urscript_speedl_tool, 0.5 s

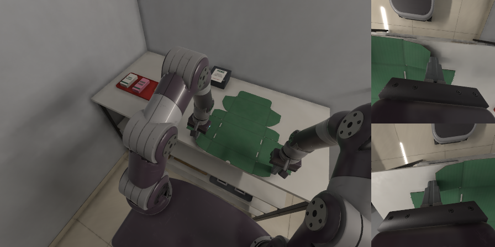R 384 688 241, 0 100 -9, -91 4 41, 0. L 53 686 417, -8 100 -5, -84 -4 54, 0. Base. Head 29 54. Camera 719, 0 81 58, 100 0 0

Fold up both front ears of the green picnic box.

speedl(in_tool([0.002, -0.022, 0.016, -0.01, -0.01, 0.00]), a=5) # right
rq_move(254) # right
speedl(in_tool([0.001, 0.022, 0.017, 0.02, 0.00, 0.00]), a=5) # left
rq_move(254) # left
set_base([0.000, 0.000, 0.000])
set_head([0.00, 0.00])
